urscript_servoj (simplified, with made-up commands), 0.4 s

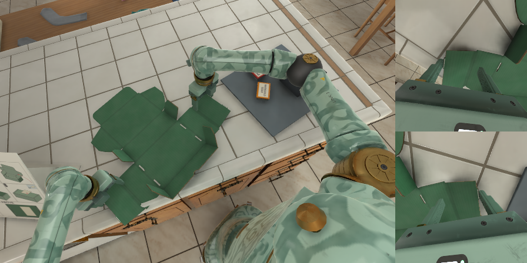R joints 92 40 -85 80 122 -106 70, 566 -248 968, 0 7 -100, 5 -100 -7, 82. L joints 94 43 -89 90 121 -102 82, 537 222 969, 2 -8 -100, 6 -100 8, 81. Torso joints 321. Base. Camera 236 64 1648, 33 -27 -91, -71 -71 -5
right: servoj([1.6054, 0.7006, -1.4894, 1.3885, 2.1298, -1.8545, 1.2185])
right: rq_move(65)
left: servoj([1.6461, 0.7424, -1.5598, 1.5694, 2.1183, -1.7731, 1.4347])
left: rq_move(67)
set_torso([0.321])
set_base([0.000, 0.000, 0.0000])

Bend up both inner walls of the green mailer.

right: servoj([1.5760, 0.7484, -1.3687, 1.3719, 2.2994, -1.7756, 1.1070])
right: rq_move(74)
left: servoj([1.6029, 0.8068, -1.4277, 1.5755, 2.2389, -1.6480, 1.2956])
left: rq_move(76)
set_base([0.000, 0.000, -0.0004])
